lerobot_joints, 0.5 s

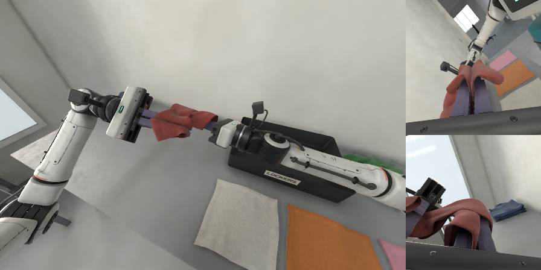R joints 63 38 -78 114 -13 -7 108, 491 99 330, 41 91 5, 82 -35 -45, 5. L joints 33 36 -13 108 125 -81 -83, 385 71 362, -18 -98 -10, -81 21 -55, 4. Torso joints 391. Base. Head 6 43. Camera 152 8 565, 73 7 -68, 10 -100 0
{"right_j1.pos": 63.2, "right_j2.pos": 38.1, "right_j3.pos": -77.7, "right_j4.pos": 114.2, "right_j5.pos": -12.8, "right_j6.pos": -7.4, "right_j7.pos": 108.4, "right_grip.pos": 4, "left_j1.pos": 33.4, "left_j2.pos": 35.6, "left_j3.pos": -12.7, "left_j4.pos": 107.8, "left_j5.pos": 124.9, "left_j6.pos": -81.4, "left_j7.pos": -83.5, "left_grip.pos": 3, "t1.pos": 390.8, "forward.pos": 0.0, "left.pos": 0.0, "turn_left.pos": 0.0, "pan.pos": 5.7, "tilt.pos": 43.0}

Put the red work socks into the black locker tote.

{"right_j1.pos": 63.1, "right_j2.pos": 38.2, "right_j3.pos": -77.6, "right_j4.pos": 114.2, "right_j5.pos": -12.8, "right_j6.pos": -7.3, "right_j7.pos": 108.4, "right_grip.pos": 5, "left_j1.pos": 26.3, "left_j2.pos": 32.2, "left_j3.pos": -10.3, "left_j4.pos": 108.9, "left_j5.pos": 120.6, "left_j6.pos": -83.3, "left_j7.pos": -103.0, "left_grip.pos": 0, "t1.pos": 390.9, "forward.pos": 0.0, "left.pos": 0.0, "turn_left.pos": 0.0, "pan.pos": 5.8, "tilt.pos": 42.9}
